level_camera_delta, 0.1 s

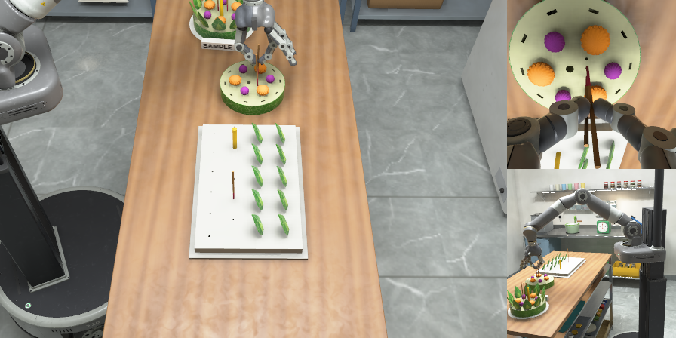R 30 1154 1282, 9 97 -21, 100 -9 0, 0, tips 0 -13 176, 30 102 173, 0 10 178, -30 102 173. Base. Camera 1293, 1 80 60, 100 -1 0

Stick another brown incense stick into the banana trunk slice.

R500506500500500500499t500504499i500500500m500495498r500500500
